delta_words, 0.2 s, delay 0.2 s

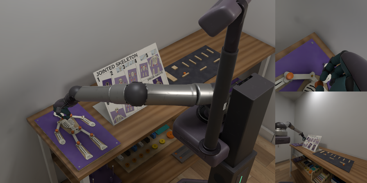R -373 1288 1250, 1 100 0, -83 1 55, 3, tips 18 33 107, 18 58 108, 6 44 64, -10 43 57, -22 41 52. Base. Camera 1364, 0 66 75, 100 0 0

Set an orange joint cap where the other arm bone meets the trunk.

R left 30 down 27 away 18 ccw 3 close 3t500504498i501494497m500500500r500500500l500500500 B500500500
